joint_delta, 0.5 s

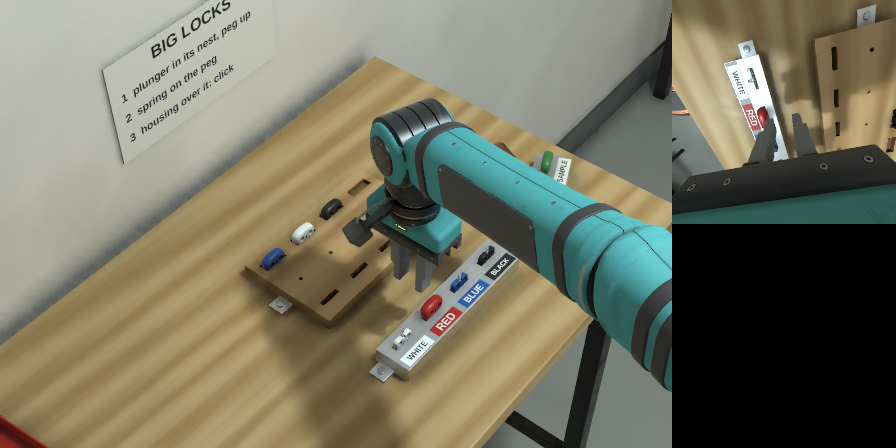R joints -2 -4 113 0 71 68, 596 19 74, 0 0 -100, 92 40 0, 24. Camera -210 479 1141, 63 -28 -72, -43 -90 -3

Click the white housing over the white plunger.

R455625358501516545500
